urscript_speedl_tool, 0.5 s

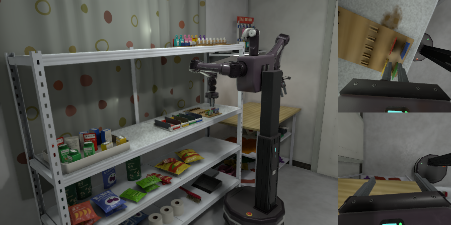R 1092 506 2405, 26 95 -16, -62 4 -79, 110. L 365 539 2230, 1 100 2, 84 0 -54, 16. Base. Camera 633, -1 26 97, 100 5 0

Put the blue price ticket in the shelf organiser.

speedl(in_tool([0.000, 0.000, 0.000, 0.00, 0.00, 0.00]), a=5) # right
rq_move(0) # right
speedl(in_tool([0.069, 0.059, 0.014, -0.02, -0.01, 0.54]), a=5) # left
rq_move(219) # left
set_base([0.000, 0.000, 0.000])
